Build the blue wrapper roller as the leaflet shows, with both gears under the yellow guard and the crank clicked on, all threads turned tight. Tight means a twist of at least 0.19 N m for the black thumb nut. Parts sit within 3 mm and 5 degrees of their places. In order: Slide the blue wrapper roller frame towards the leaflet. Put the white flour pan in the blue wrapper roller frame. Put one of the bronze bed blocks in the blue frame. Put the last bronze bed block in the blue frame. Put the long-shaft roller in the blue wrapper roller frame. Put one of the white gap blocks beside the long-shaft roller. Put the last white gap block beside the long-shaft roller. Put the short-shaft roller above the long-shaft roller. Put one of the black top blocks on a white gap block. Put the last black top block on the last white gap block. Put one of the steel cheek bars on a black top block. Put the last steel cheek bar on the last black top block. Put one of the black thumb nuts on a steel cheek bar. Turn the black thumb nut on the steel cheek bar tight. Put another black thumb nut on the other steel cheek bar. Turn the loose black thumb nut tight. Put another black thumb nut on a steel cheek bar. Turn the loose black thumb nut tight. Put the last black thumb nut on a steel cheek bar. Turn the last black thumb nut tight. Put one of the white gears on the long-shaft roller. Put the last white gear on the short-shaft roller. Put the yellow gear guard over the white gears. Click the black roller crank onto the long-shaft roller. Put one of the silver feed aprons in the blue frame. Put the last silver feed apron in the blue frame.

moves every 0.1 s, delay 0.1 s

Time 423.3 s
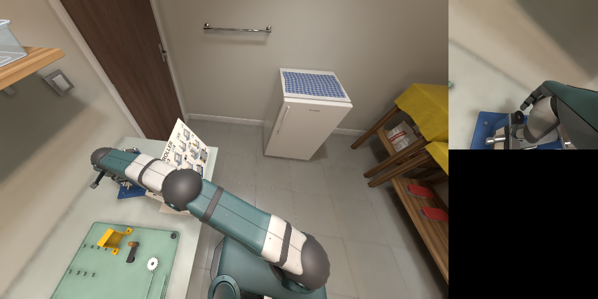C554 R367665325500600500409500542021t515521624i515572625m507543571e473592281

R519500502
R516500498
R513500493i500498500
R509500489500499500500i501498500
R504500486500498500500i501498500
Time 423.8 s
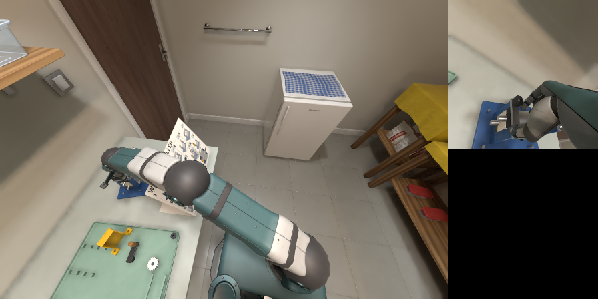C554 R375665325500600500410500543021t515522624i515572625m507544573e477581280

R498500485i501497500
R492500485500498500500
R487501489500497499500
R484501494i501504501
R484501501i500506501
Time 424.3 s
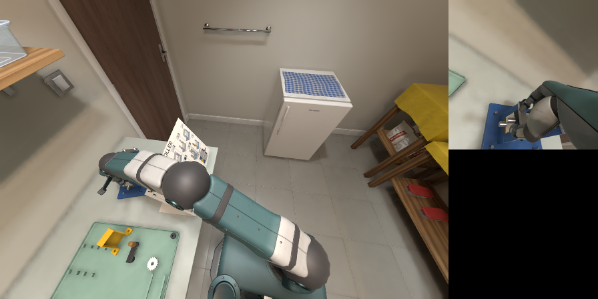C554 R374665319500600500409500541018t515522624i516565625m507544573e477580278

R486501507i500508501
R490501513500501500500i499510501
R495501516500502501500i498510501
R502501518500503501500i498509501
R508500515i498504500
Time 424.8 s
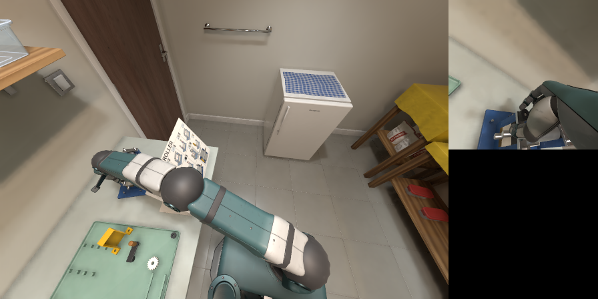C554 R368665322500600500409500541021t515522624i516573626m507544574e474588280

R512499509500502500500i499498500
R514499503i500496500
R515500499i500495500
R513500494
R509500489
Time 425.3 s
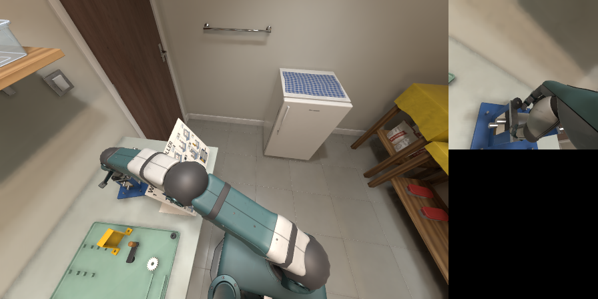C554 R374665326500600500410500543022t515522624i515573626m507544574e477583281

R504499486500498500500
R498499485i501498499
R492500486500497499500
R487501488i501501500
R484501494500498500500
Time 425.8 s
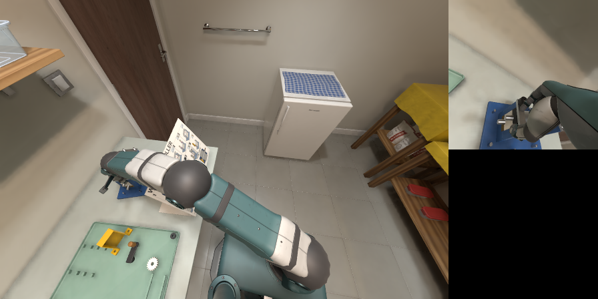C554 R375665320500600500409500541019t515522624i515568624m507544574e477579278

R484502501i500506501
R486501508500500500500i500508501
R490501513500501500500i499510502
R495501516500502500500i498510502
R502500517500503500500i498508501
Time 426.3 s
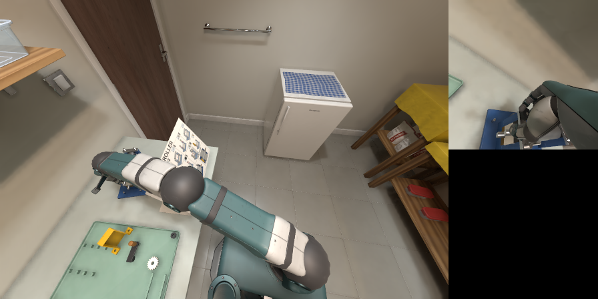C554 R369665321500600500408500540019t515522624i517568625m507544574e474587279

R508500515
R512500509500502500500i499499500
R514500504i500496500
R515499499
R513499494i500497499
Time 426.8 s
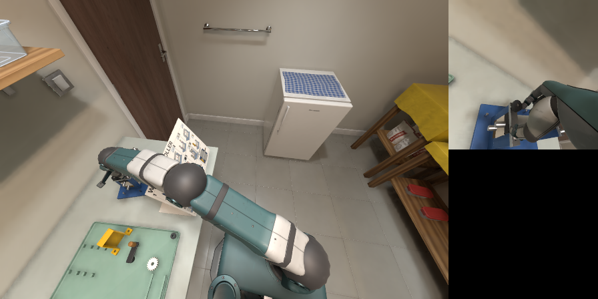C554 R372665326500600500410500543022t515522624i515575626m507544574e476585281

R509500489
R504500486500499500500i500499500
R498500485500498500500
R492500486500497500500
R487501488i501501500
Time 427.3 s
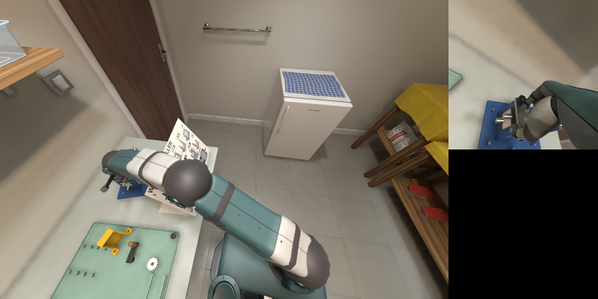C554 R376665322500600500409500542020t515522624i514570625m507544574e478579279

R483501493500498499500i501504500
R484502501i500506501
R486501508500500500500i500508501
R490501513i499510502
R495501516500502500500i498510501
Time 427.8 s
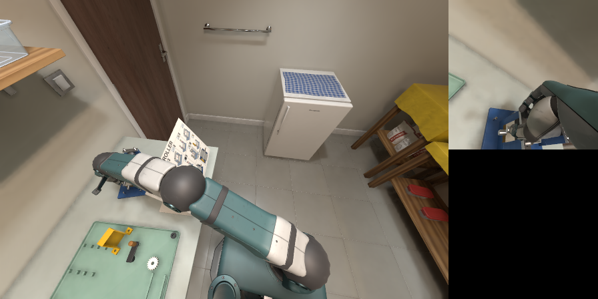C554 R370665320500600500408500540018t515522624i517566625m507544574e475585279

R502501517
R508500515500502500500
R512499509500502501500i500497500
R514499503500502501500i500496500
R515499498i500496500
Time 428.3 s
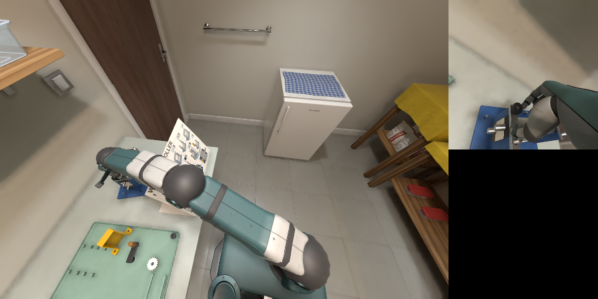C554 R371666326500600500410500543023t515522624i515576626m507544574e475587281

R513500494i500497500
R509500489500499499500
R504500486500498499500
R498500485500498500500
R492501486500497500500
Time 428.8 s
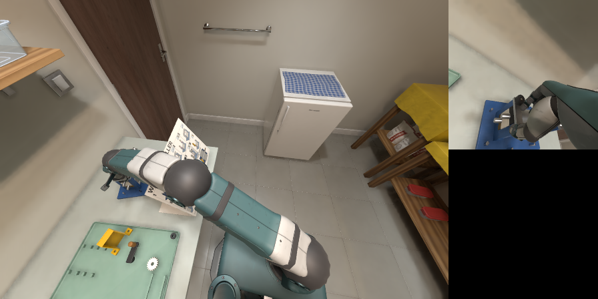C554 R376665323500600500410500543020t515522624i514571626m507544574e478579279

R487501488i501501500
R484501493500498499500i501504500
R484501501
R486501508500500500500i500508501
R490500513i499510501
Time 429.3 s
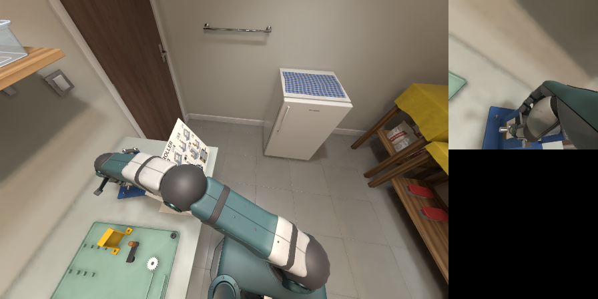C554 R371665319500600500408500540017t515522624i517564624m507544574e475583278

R495500516500502500500i498510501
R502500518500503500500i498508501
R508500515i498503501
R512500509500502501500i499499500
R514500503i500496500
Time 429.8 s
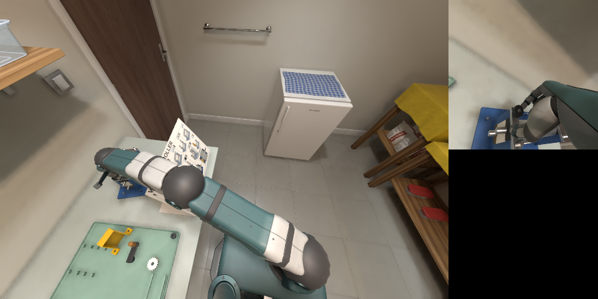C554 R370665325500600500409500542023t515522624i515576626m507544574e474588281

R515499499500501500500i500495499
R513499494
R509500489500499500500i500498500
R504500486500498500500
R498500485500498499500
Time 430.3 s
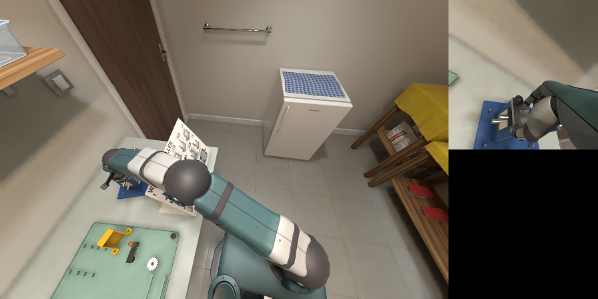C554 R376665324500600500410500543021t515522624i514572625m507544574e478580280

R492500487500498499500i501500500
R487501490500498500500
R484501494500498500500i501504501
R484502501i500506501
R485501507500500500500i499509502
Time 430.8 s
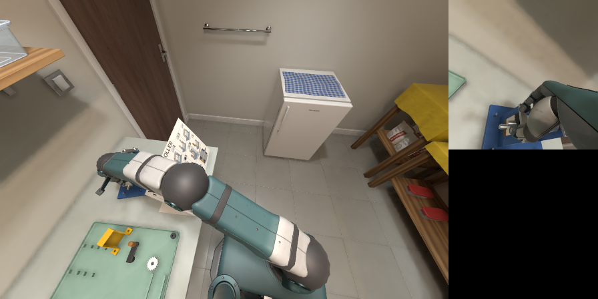C554 R372665319500600500408500540017t515522624i516565624m507544574e476581278

R490501509i498511502
R496500507i498511501
hold
hold
Ri499500500
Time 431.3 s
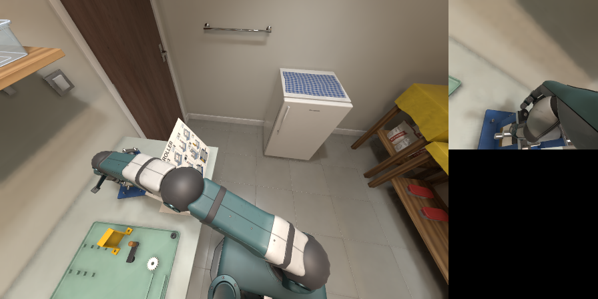C554 R368665321500600500408500540023t515522624i515576626m507544574e474587279

Ri499498500
R499500502i500495500
R497500508500501500500i501494499
R494500513i501494499
R495500510503497500500
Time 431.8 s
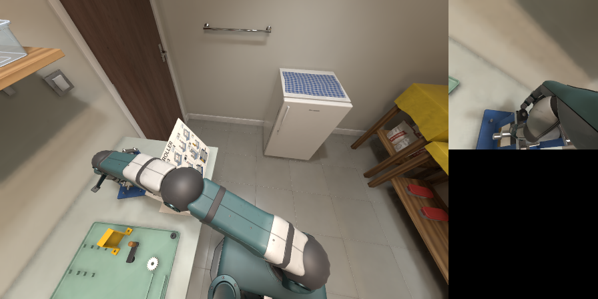C554 R368665323500600500409500541022t515522624i515574626m507544574e473589280

R498500503507491500500i500499500
R500500498510488500500
R501500497511486499500i500501500
R501500498512486499500
R501500498512486499500
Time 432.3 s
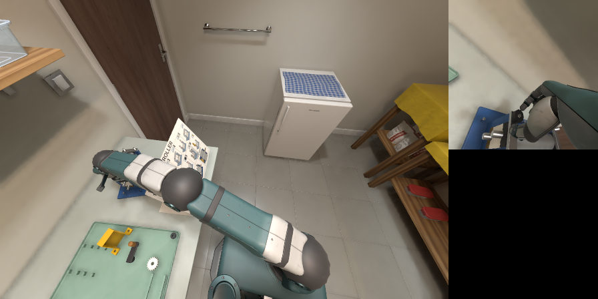C554 R366666325500599513404497526020t515522624i515571625m507544574e473590280

R501501497512486499500
R500501497513486499500
R501501498513486499500
R501501498513486499500
R501501497513487499500
